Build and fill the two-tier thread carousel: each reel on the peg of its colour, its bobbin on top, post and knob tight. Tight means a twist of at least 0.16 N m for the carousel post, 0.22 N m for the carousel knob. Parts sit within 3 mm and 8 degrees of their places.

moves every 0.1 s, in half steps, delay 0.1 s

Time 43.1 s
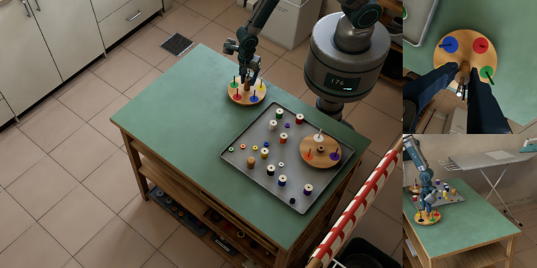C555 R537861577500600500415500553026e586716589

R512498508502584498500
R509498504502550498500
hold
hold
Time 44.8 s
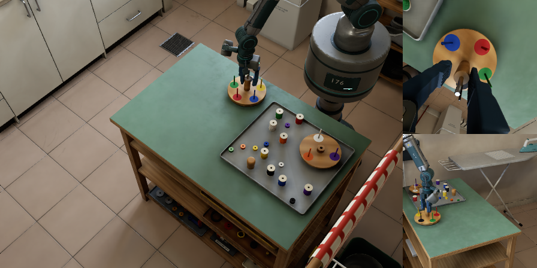C555 R536861576500600501403500524038e586717588

R505496487498386500500
R508498488498388500500
R510498490498388500500
R514498491498386500500
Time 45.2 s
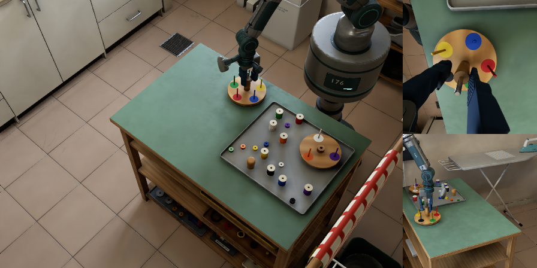C555 R537861573500600501418500443038e586717586

R517496493498386500500
R518496496498386500500
R516496501498388500500
R517498505500388500500
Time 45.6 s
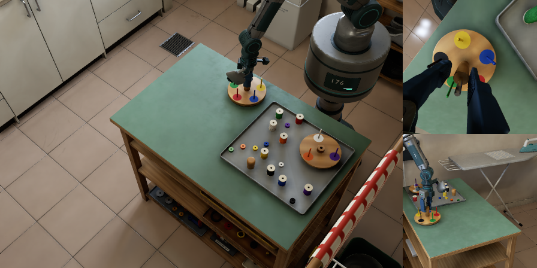C555 R540861572500600500488500401038e588716586

R518498507500386500500
R514498509500386498500
R513498512500388498500
R511498514500388498500
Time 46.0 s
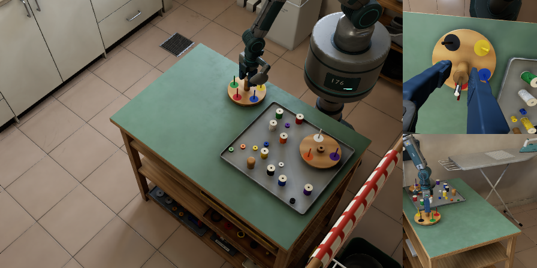C555 R543861573499600500567500425038e589714586

R509496516498386500500
R506496517498386500500
R501498516500386500500
R497498515500386500500
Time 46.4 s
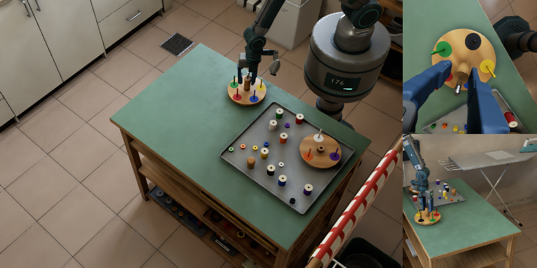C555 R544861576500600499600500500038e589714588

R495498515500386500500
R493496514500388500500
R490498510500388500500
R487498509500386500500
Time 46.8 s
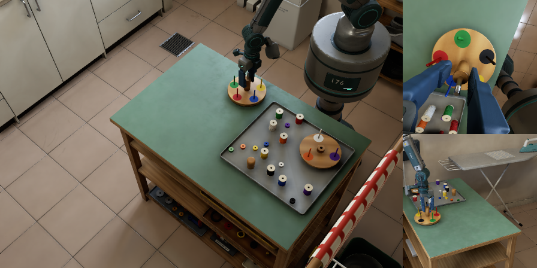C555 R543861579500600499566500575038e588714590

R491498504500404500500
R494496499500436502500
R497496496500466502480
hold
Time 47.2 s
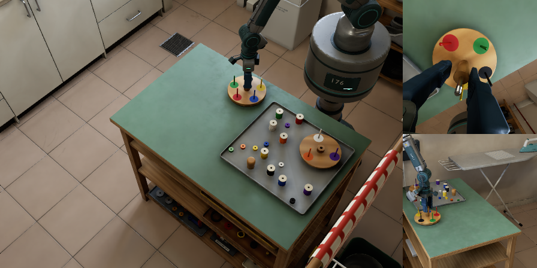C555 R540861579501600500504500600038e587715590

R502498502500498500500
hold
hold
hold
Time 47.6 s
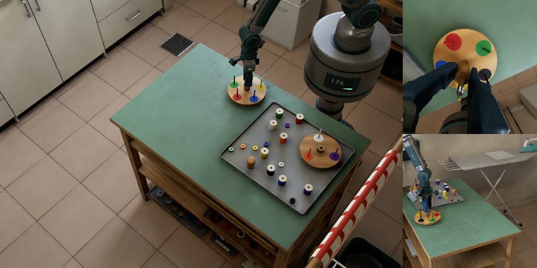C555 R540861579500600500498500600026e587715590

R504498501500516500500
R508500500500544500500
R510500500500574500500
R512500498500598500500
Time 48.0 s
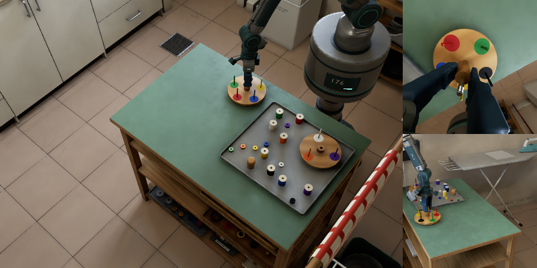C555 R540861579500600500513500599026e587715590

R513500495500612500500
R511500494500618500500
R511500492500618500500
R508500490500618500500
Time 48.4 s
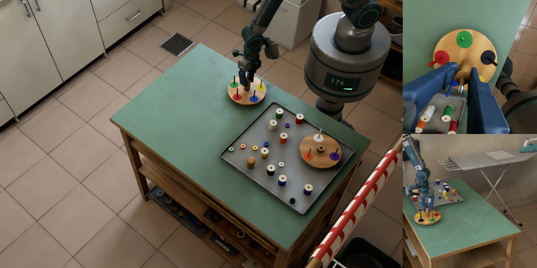C555 R542861577500600500579500561026e588714589

R504500489500618500500
R502500489498618500500
R500500490498618500500
R496500491498618500500
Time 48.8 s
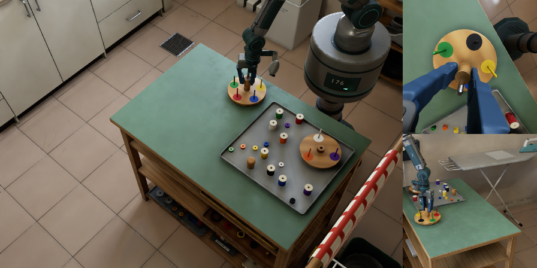C555 R543861575500600501598500479026e589714587

R494500493498618500500
R493500495498618502500
R491500498500618502500
R490500500500618502500
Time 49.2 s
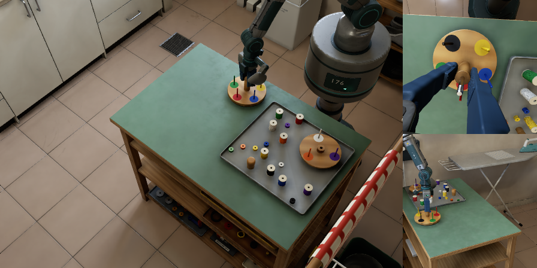C555 R541861573500600500547500412026e588715586

R490500502500618502500
R491500506502618502500
R491500508502618502500
R494500511502618502500
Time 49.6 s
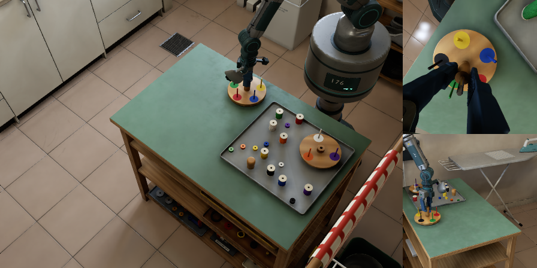C555 R539861572500600500462500407026e587716586

R497500513502618500500
R499500515502618500500
R501500514502616500500
R503500516504616499500
